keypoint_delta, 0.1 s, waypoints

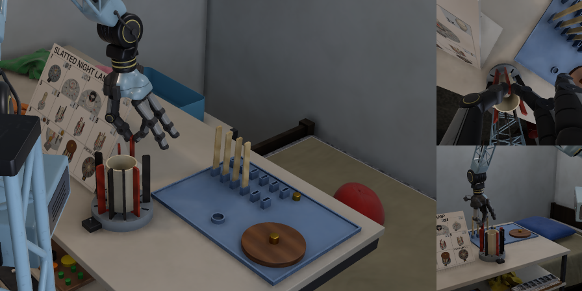R -176 851 1495, 10 99 -5, 95 -11 -30, 0, tips 0 -12 176, 30 103 173, 0 11 178, -30 97 176. Base. Camera 1053, 3 51 86, 100 -5 0

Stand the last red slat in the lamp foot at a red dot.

R497507499503499498502499498t500514494i500504497m500478489r500500500 B501500500
